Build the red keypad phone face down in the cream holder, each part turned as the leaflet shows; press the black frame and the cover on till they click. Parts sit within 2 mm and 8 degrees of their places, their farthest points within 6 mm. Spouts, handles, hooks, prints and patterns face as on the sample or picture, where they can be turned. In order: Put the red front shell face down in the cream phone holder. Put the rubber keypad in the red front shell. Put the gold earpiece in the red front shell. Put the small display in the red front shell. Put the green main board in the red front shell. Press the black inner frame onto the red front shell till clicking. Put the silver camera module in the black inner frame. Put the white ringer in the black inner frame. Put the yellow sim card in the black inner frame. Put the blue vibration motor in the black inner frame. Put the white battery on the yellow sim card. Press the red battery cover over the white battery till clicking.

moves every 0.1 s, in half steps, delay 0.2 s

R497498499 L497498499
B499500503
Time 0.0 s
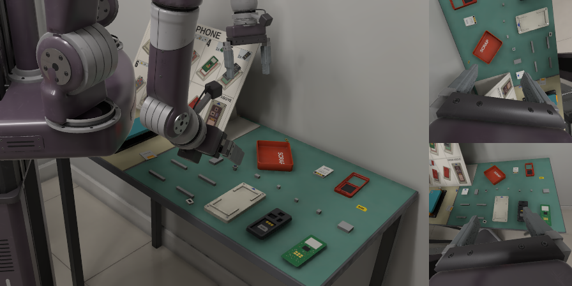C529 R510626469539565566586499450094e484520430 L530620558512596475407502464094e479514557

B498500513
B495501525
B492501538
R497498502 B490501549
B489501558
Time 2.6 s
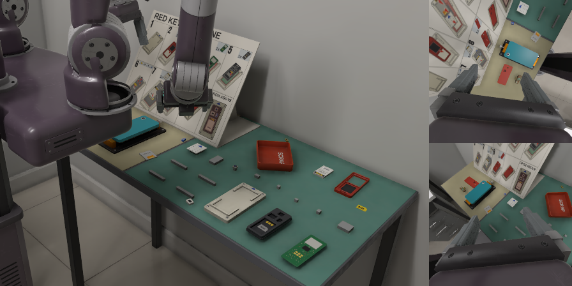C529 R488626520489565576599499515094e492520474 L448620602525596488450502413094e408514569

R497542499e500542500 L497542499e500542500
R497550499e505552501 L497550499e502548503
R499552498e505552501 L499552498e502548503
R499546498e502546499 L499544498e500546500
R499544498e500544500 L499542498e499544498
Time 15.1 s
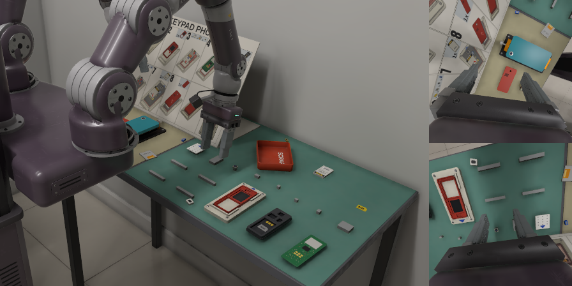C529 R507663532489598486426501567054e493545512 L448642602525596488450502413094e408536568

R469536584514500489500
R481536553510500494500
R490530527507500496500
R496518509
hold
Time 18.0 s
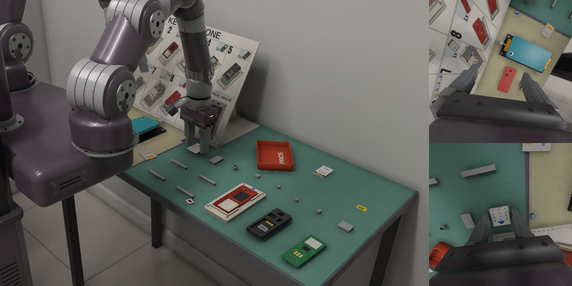C529 R496677557499600500426500567048e483557527 L448642602525596488450502413094e408536568

R499500498500500500491
hold
hold
hold
hold
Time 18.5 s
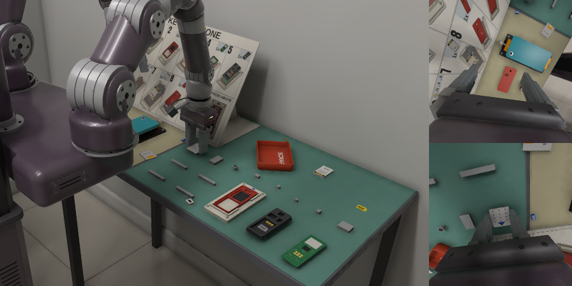C529 R496677557499600500426500567039e483557527 L448642602525596488450502413094e408536568

R499496498
R499492498
R501488497
R501484497
R499480498
R499478498
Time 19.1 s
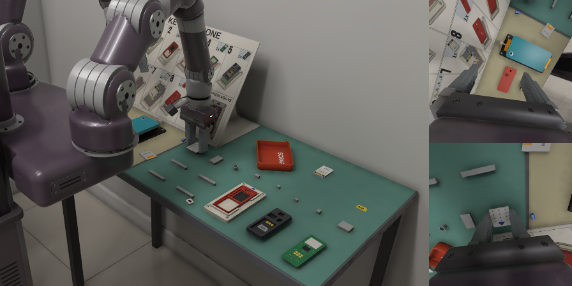C529 R496676557499600500426500567039e483556526 L448642602525596488450502413094e408536568

R499482498
hold
R499496498
hold
hold
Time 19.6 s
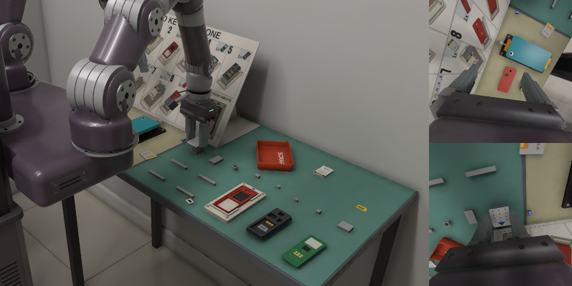C529 R495672558500600500426500567039e482553525 L447642602525596488450502413094e408536568

R501498497
R501496497
R500486493501498497500
R504476484
R511466461500494493500
R519464435497488488500
R525468410495486487500
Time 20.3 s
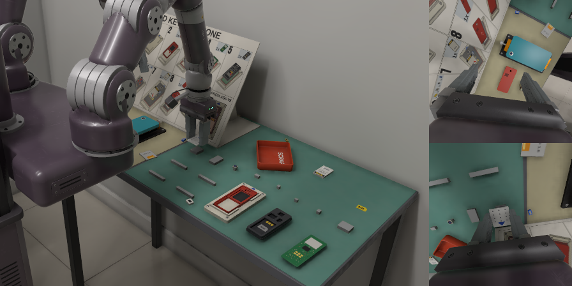C529 R496669556501600500426500567039e482551523 L448642602525596488450502413094e408536568

R531476393491486489500
R534486386492488491500
R535492383494492494500
R535500383496498500500
R535506383498504504500
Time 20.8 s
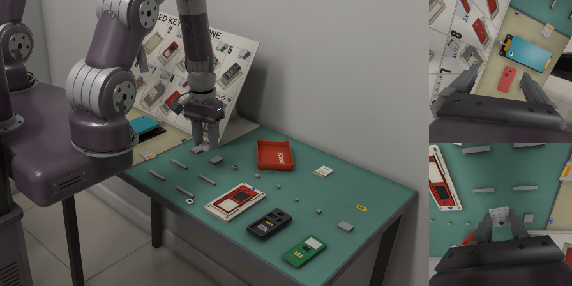C529 R504662533511599497419510558039e484540511 L447642602525596488450502413094e408536568

R535512383501510506500
R533520387505514509500
R529528404504516511500
R525534425502516511500
R516532453501510506500
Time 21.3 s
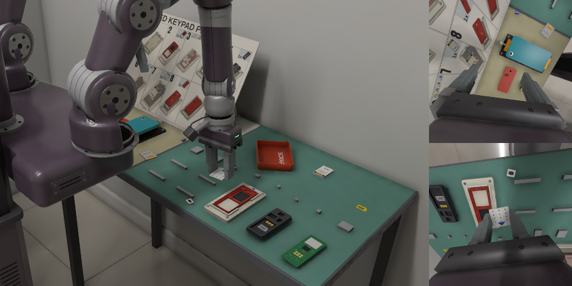C529 R514665503506600498421506561039e498539493 L448642602525596488450502413094e408536568

R507524477500506504500
R502512492
R501504497
R502500499
hold
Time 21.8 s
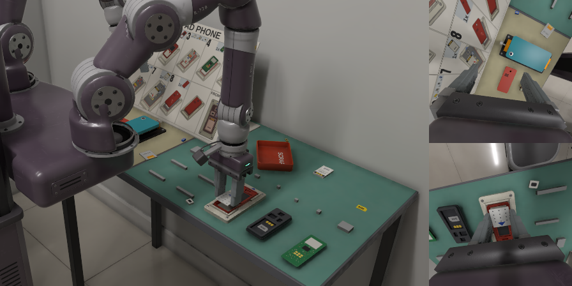C529 R518673491499600500426500568039e511545487 L448642601525596488450502413094e408536568

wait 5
R497498499
hold
R497500499
hold
hold
R498498501
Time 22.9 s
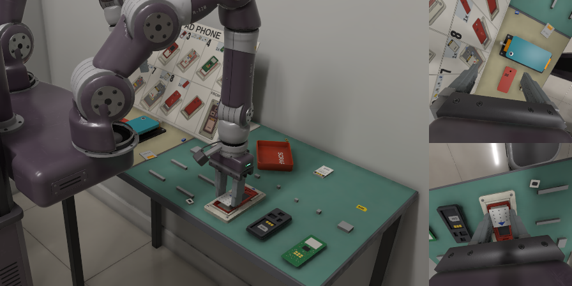C529 R518673491500600499426500568039e510546487 L448642601525596488450502413094e408536568

hold
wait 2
R499504498502498499500
R501508497
R501506497
R500504500
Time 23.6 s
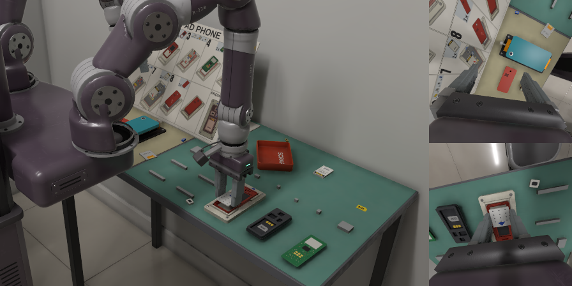C529 R518673492500600500426500567039e510546487 L448642602525596488450502413094e408536568

hold
R497502499500500500504
hold
R499498498 L499498498
R499492498 L503500489500494500500
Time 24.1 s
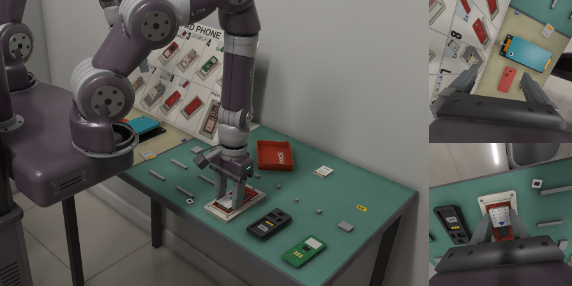C529 R518675492500600500426500567043e510548487 L448642602525596488450502413094e408536568

R500484500500502500500 L507504477500484500500
R502474508502512496500 L512508458499474498500
R510468517507524491500 L518514440498464497464
R520468533512542488500 L523518426498452497500
R529472545515558486492 L526524415498444497500
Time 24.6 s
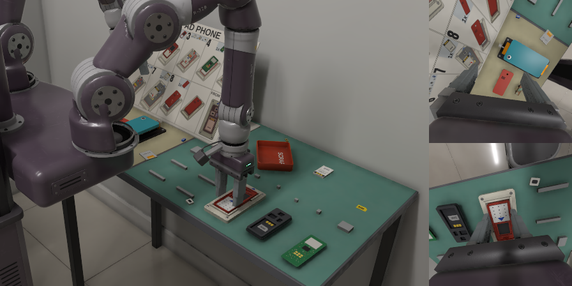C529 R519672492501600500428500570043e510545487 L450643597527596490460502408094e409535565

R537476555520568486500 L528530411498442497500
R540480560520572486500 L530534410499442498500
R541484561522572487500 L528540411501442497500
R540486562522572487500 L526546412500442496500
R540488562522574487500 L526554415500444496500
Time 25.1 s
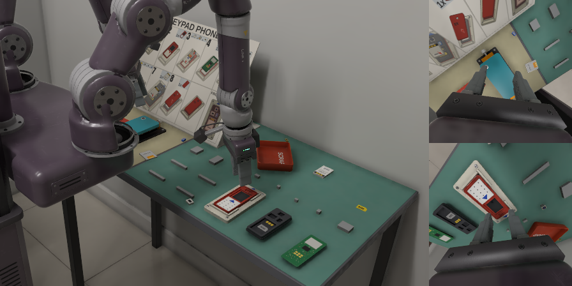C529 R527665505516598510474494596035e503540490 L457650575531595504509501400058e414535552

R542488563525574487500 L524560420500450496500
R544490565527572486500 L518566436500460496500
R542492563527570486500 L513566455500472496500
R541494564528570488500 L508552474498486497500
R540494562529570490500 L504534488499494498500
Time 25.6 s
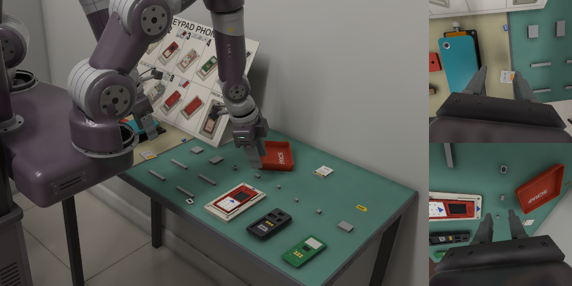C529 R538662522535593514537472589035e500543499 L464666554527594519554501416058e419549536

R537496562530570491500 L501518495
R536496560530570491500 L499506498
R536498560533570492500
R534500561535568493500
R533500559538568494500
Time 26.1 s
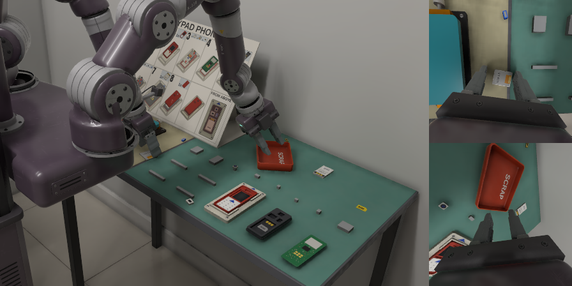C529 R548662538549587510575452545035e499549511 L465675551527594521560501420058e421558534

R532502558539568495500
R529504557538568498500
R529504557539566500500
R528506558543566502500
R527510556545564506500
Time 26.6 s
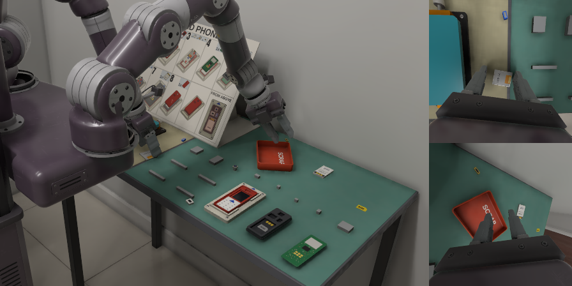C529 R557663554556582504580446475035e499559520 L465674551527594521560500420058e421558534

R525514557547564509500
R525518557548564511500
R523524554545558513500
R520528544538548512500
R513530530526530508500
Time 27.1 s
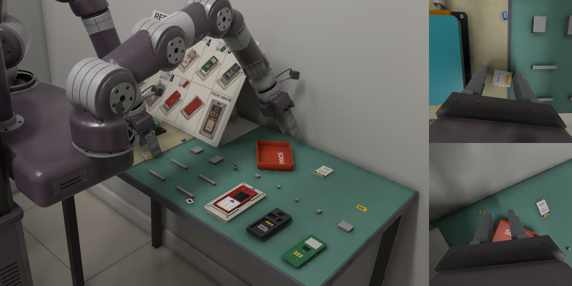C529 R564667572551586504544478413035e502574525 L465674551527594521560500420058e421558534

R507528515516516504500
R503516505
hold
R499498498502500499500
R499498498
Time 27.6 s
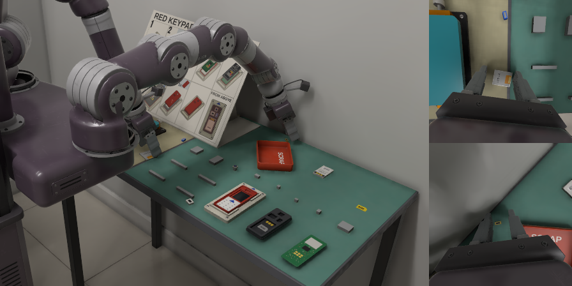C529 R567674579546588509520500402035e504586526 L465674551527594521560500420058e421558534

hold
hold
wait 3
L496498498
hold
hold
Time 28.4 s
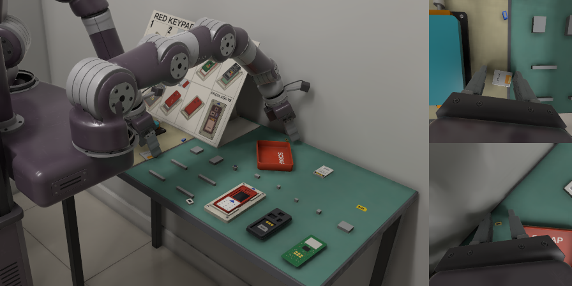C529 R567674579546588510520501402035e504586526 L465674551527594521560500420058e421558534

hold
hold
hold
L497498499
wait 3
R492502502
R489506504
R490506503
R496506500
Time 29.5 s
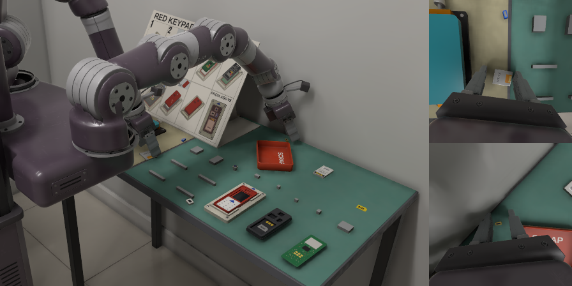C529 R567674579546588510520501402035e504587526 L465674550527594521560500420058e420558534

R497508499
R499508498
R499506498
R497504499500500500479
hold
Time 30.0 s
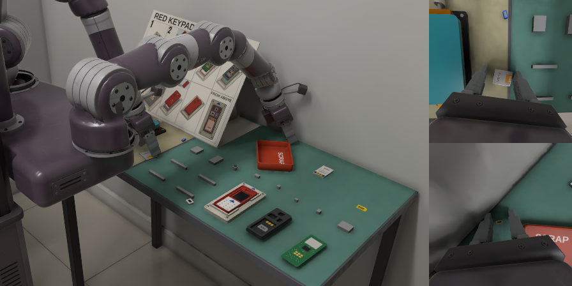C529 R566677580546588510520500402035e504589527 L465674550527594521560500420058e420558534

R497500499
R499500498500500500497
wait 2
R499498498500500500496
R499490498500500500509
R498480497
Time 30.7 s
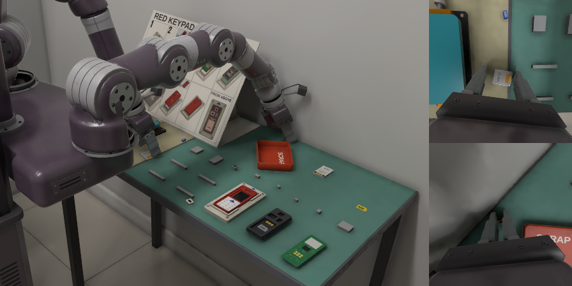C529 R566678580546588510520500402015e504590527 L465674550527594521560500420058e420558534

R494462490500498500500
R487452475500494500500
R474448448498486501500
R461450419498480501500
R450458397499476503500
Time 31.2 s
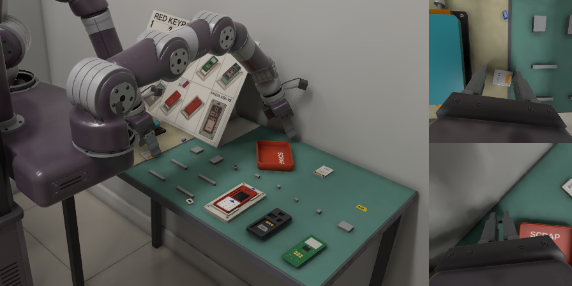C529 R565671578546588511522501403015e504580525 L465674551527594521560500420058e420558534

R445470388498474504500
R446484390498474504500
R446494397498476504500
R448500401499476503500
R448504401498476501500
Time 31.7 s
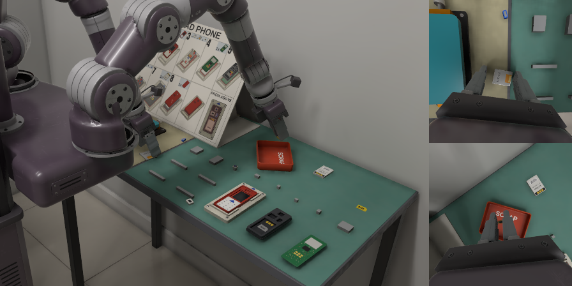C529 R554661553542589520543500410015e501554511 L465674550527594521560500420058e421558534

R448508401498476501500
R446514395500474500500
R445522393500474500500
R450530404500476500500e457522432
R457532421500480500500e491510458
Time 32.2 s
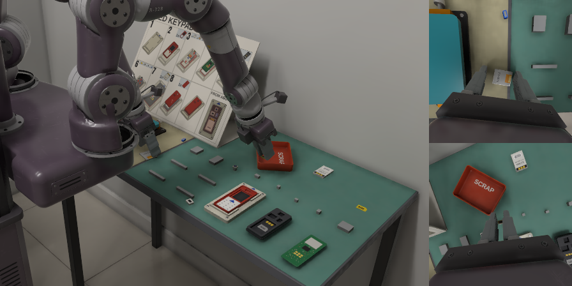C529 R541662526536589529563501422015e487554486 L465674550527594520560500420058e421558534

R475530447499486498500e508506479
R488526472e514510492
R493518488500498500500e511508498
Re504504500
R497500499
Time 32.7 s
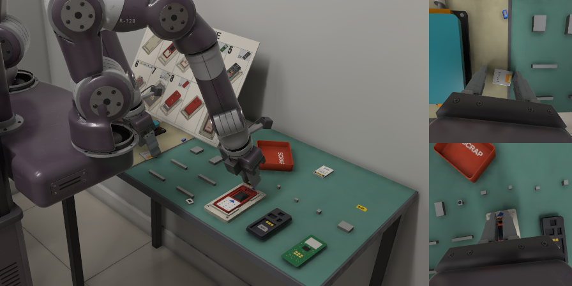C529 R533670508532588535574500432015e483558475 L465674550527594521560500420058e421558534

hold
hold
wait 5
L504500495499502498500e502500499
R497500499e505498501 L508502490498504497492e502502496
R497502502505498497500e510500501 L505504492e502504496
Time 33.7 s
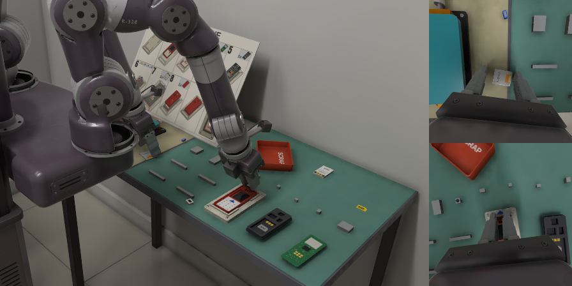C529 R533671508532588535574500433015e484559475 L465674550527594521560500420058e421558534

R498504504509498492500e512504497 L501506497e503506498
R500506500508500493500e511506498 L499508498e503508498
R499506498502500496500e510504501 L497508499e502508499
R497504499e508502502 L498506501e502506499
R498502501499500498510e507502503 L498504501500500500491e502504499
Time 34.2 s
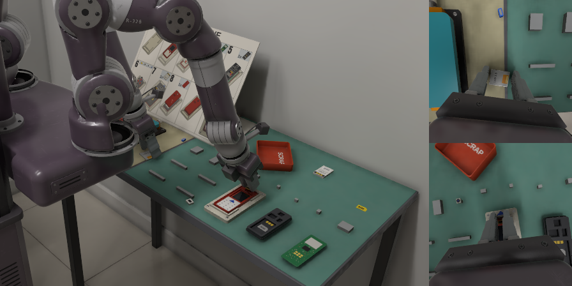C529 R533672508534586539574501433015e486559475 L466676549529594519559499419050e422559534

R498502501500500500505 Le502502499
R498500501
R500492500500500500497 L499494498
R499482498 L499482498
R502470492 L508468493502506499500
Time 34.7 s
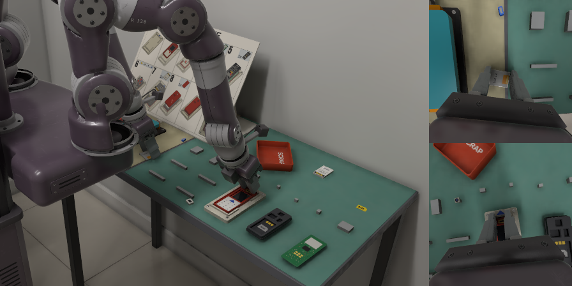C529 R533673508535585539575500433020e488560476 L466677549529594519559499419042e422560534

R508462479498500501540 L519460484500512500500
R522460452496502505540 L539458467500524500500
R535464430494504506532 L559462451500538500500
R545476412492504507500 L573470440500546500500
R552484399491504508500 L581476433500552500500
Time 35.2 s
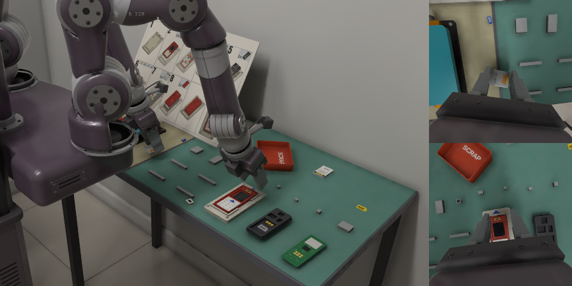C529 R534667505534586538574500433044e489552473 L469670547530594518553499415042e424552532

R553494394491504508500 L584482431500554500500
R550500397491504508500 L581486433498552501500
R539506418492504507500 L565492445497542499500
R528508441493504504500 L548496460499530498500
R521508453495504503500 L540494469499524498500
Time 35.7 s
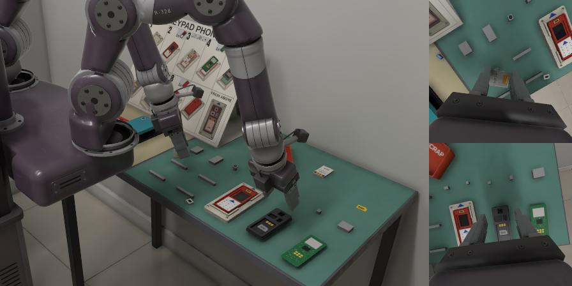C529 R548662480530590532572501431060e504546460 L490663530534594504512500401042e441547527

R520508455495502503500 L538494470499524498500
R520512455497502502500 L543498463499526498500
R519520458497502502500 L550500456499530498500
R519524461497502502500 L553500456500534500500
R514524468497502502500 L560500452501538502500
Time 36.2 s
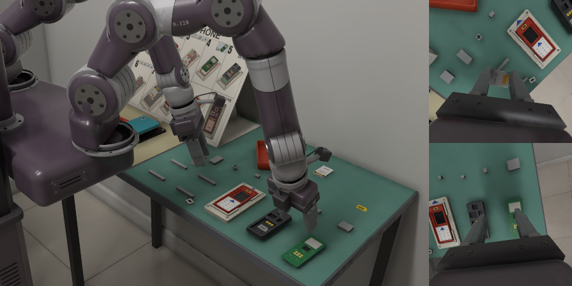C529 R556665465526593527571501429060e511548452 L502663519534594494484500401042e450549524

R508524479 L573506442500544500500
R503520489 L575514439499546498500
L568520443499544498500
R497500499 L552522455498534497500
L530520473498520497500
